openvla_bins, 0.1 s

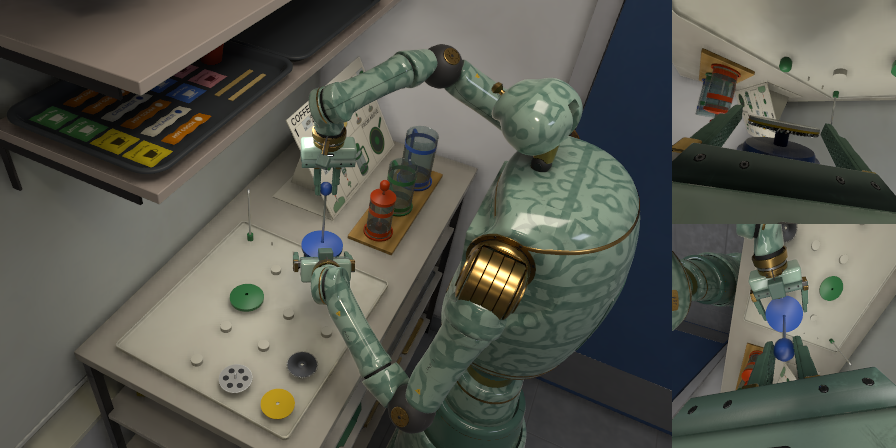R -22 -77 1314, -6 74 67, -99 2 -11, 25. L -35 79 1455, -12 -24 96, -99 1 -12, 110. Base. Camera 1165, 6 -75 -66

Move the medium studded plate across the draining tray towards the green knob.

128 128 128 128 128 128 35 128 133 124 128 128 128 255 128 128 128
